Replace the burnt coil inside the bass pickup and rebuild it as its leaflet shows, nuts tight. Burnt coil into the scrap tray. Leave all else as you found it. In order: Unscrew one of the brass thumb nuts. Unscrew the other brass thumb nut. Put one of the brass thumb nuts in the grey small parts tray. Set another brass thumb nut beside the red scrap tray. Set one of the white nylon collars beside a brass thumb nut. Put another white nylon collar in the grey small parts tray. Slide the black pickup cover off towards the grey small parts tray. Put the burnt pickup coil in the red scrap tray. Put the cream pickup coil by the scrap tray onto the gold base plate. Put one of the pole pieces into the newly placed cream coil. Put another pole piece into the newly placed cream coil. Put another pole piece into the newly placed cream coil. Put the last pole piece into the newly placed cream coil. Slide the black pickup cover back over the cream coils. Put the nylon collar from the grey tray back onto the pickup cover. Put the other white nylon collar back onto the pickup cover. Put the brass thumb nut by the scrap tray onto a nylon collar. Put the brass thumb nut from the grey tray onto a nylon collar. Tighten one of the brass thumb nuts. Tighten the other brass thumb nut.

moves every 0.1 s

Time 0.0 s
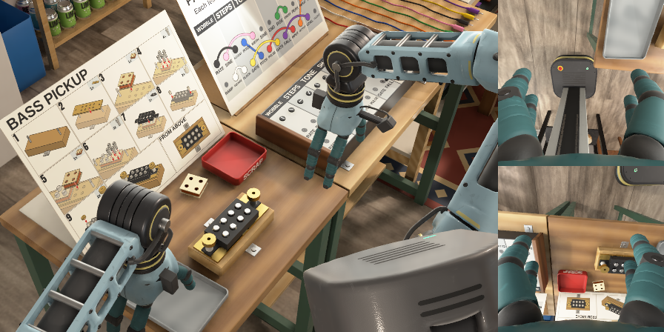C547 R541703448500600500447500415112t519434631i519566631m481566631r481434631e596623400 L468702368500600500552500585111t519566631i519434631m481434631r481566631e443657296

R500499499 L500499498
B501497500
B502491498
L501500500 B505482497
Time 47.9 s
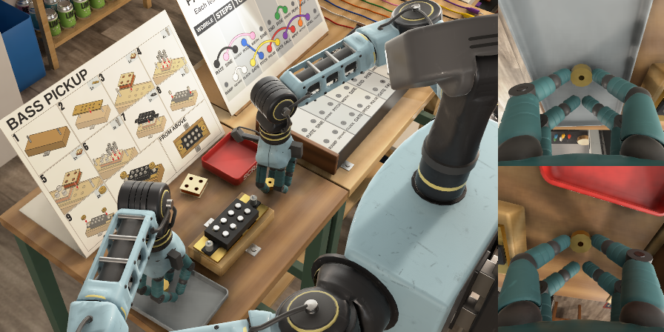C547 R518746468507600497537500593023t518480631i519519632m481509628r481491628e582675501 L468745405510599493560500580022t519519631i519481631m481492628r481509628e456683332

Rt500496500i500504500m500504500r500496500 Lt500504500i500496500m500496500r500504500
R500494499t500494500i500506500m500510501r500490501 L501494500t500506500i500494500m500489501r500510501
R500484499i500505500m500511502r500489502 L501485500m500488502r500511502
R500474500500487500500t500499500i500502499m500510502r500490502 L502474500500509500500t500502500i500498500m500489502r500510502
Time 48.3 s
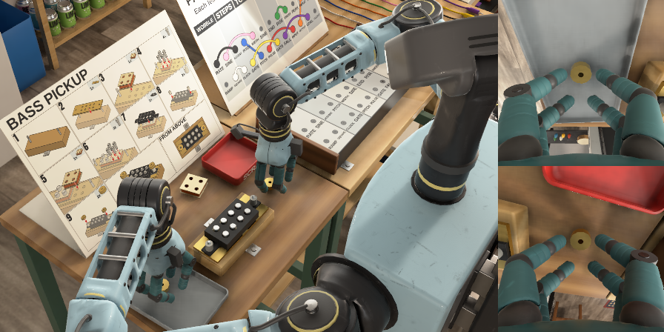C547 R518743468507600497537500593034t518475631i519524632m481518629r481482629e582674501 L468742405510599493560500580033t519525631i519476631m481482629r481518629e456683332

R501469501500464500500r500493502e499484501 L503467500500524501500m500493502r500507502
R498466498500443499500m500504501e492482499 L509464505501537501500t500499500e496482512
R493464491500432499500r500497501e485483497 L519465513501545501500m500497501r500503501
R486467481500429499500e475484494 L528470521501547500500
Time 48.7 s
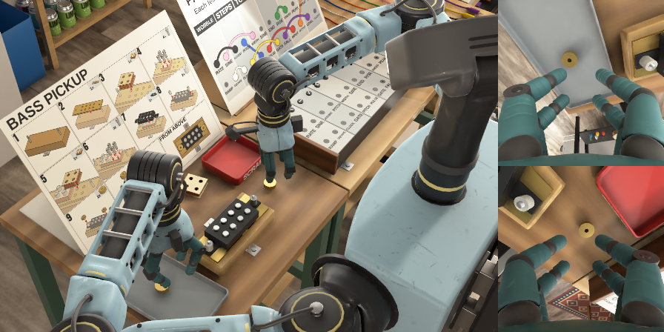C547 R516731467508600502473500596032t518476631i519524631m481523631r481477631e580669501 L471730407505599491588500547032t519524631i519476631m481477631r481523631e455678336

R480475472500428499500 L535478527501548500500
R477485468500428499500 L535489528501548500500
R477495469500428500500m500501500 L531498526501548500500
R482504476500441500500 L523505520501539500500
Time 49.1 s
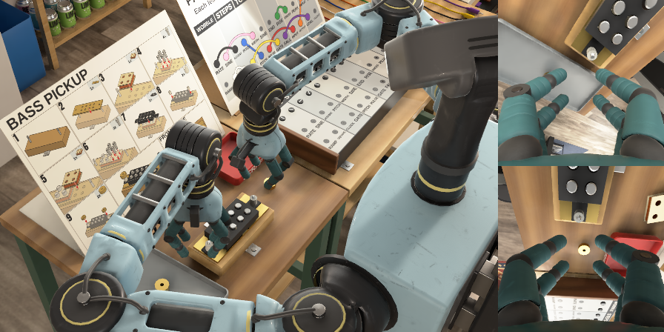C547 R508727457504600508409500542032t518476631i519524631m481524631r481476631e569666498 L482727417499600490600500492032t519524631i519476631m481476631r481524631e455676349

R490509486500464500500 L513509511501523500500
R496508494 L506509504
R500505498
hold
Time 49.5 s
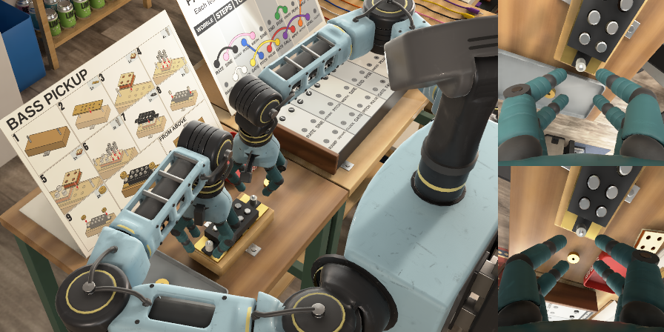C547 R506729455502600509402501522032t518476631i519524631m481524631r481476631e565667496 L484729419498600491598500478032t519524631i519476631m481476631r481524631e456677353

L501500499501500500500
hold
hold
R500501499t500505500i500496500m500496500r500505500 L501501499t500495500i500505500m500505500r500496500
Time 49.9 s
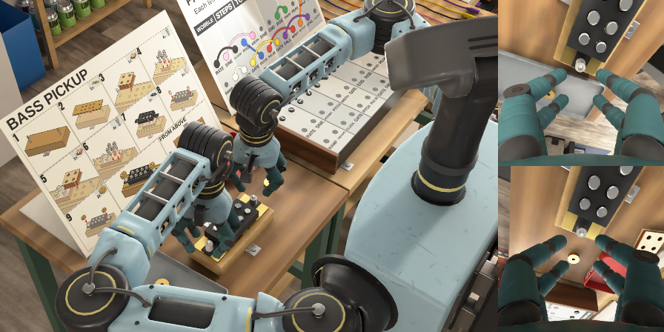C547 R506729455502600509402500522032t518476631i519524631m481524631r481476631e566667496 L484729419498600492598500478032t519524631i519476631m481476631r481524631e456677353

R500503499 L501503499
R501505499t500505500m500496500r500505500 L500505499t500495500i500505500r500496500
R501506499t500501500i500500501m500499500r500501500 L500506499t500498500
R501510499t500504499i500494499m500494499r500507498 L500510499t500494498i500509497m500508497r500491497
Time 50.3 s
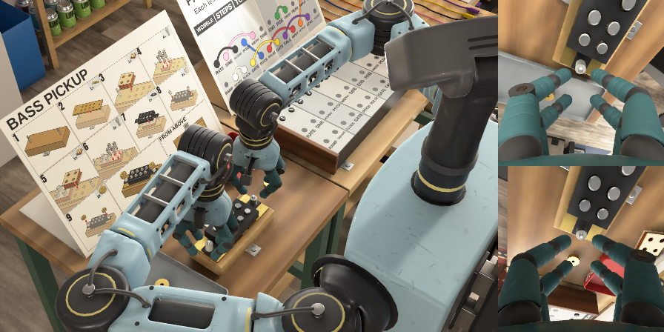C547 R506731454502600508402500522024t518481631i519521631m481520631r481481631e565668496 L484731419498600492598500478021t519519631i519481631m481481631r481520631e456678353

R501514500t500501500i500497500m500498500r500501500 L501514500t500498499i500504499m500503499r500497499
R501514500t500505499i500493498m500494498r500507498 L501514500t500494498i500509497m500509497r500491497
R501511500t500499501i500500501m500500501r500498501 L501512500t500502501i500497501m500497501r500503501
R501507499i500501501m500501501 Lm500497502r500503502
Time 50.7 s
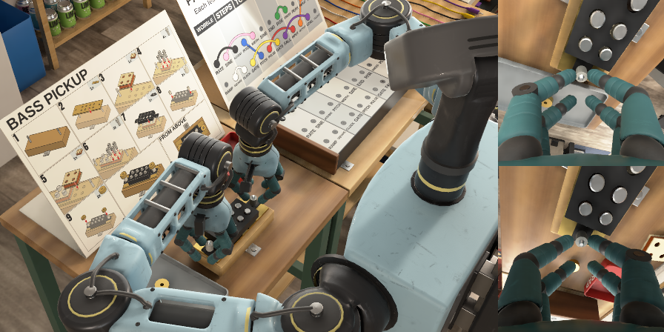C547 R506736455502600508402501522017t518484631i519516630m481516630r481485630e565670496 L484736419498600492598500478013t519516630i519486630m481486629r481515629e457680353

Li500494502
Rt500499500 Li500497501
L501500499
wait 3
Rt500505500i500495500m500495500r500505500 Lt500496500i500505500m500505500r500495500
